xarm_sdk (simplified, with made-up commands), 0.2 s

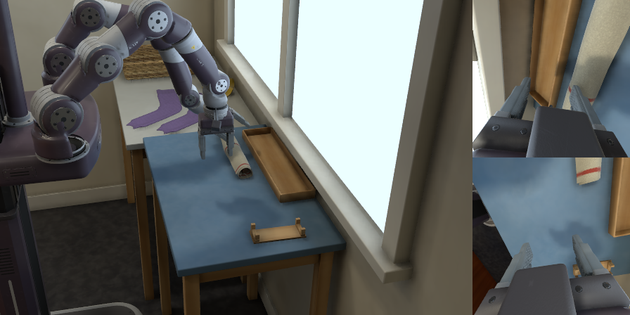R 477 -50 155, 1 0 -100, 100 1 1, 70. L 600 190 87, 74 0 -67, -67 -1 -74, 69. Base. Camera 199 -1507 989, 20 84 -50, 98 -22 1
right.set_servo_cartesian([477.2, -49.7, 155.2, 179.5, -0.1, 90.6])
right.set_gripper_position(636)
left.set_servo_cartesian([599.8, 189.8, 87.0, -131.9, -0.2, -89.8])
left.set_gripper_position(621)
base.move(0.0, 0.0, 0.0)

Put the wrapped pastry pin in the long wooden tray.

right.set_servo_cartesian([477.0, -49.7, 155.2, 179.5, -0.1, 90.6])
left.set_servo_cartesian([590.7, 189.7, 82.1, -140.6, 0.2, -89.8])
base.move(-0.1, -0.2, 0.0)
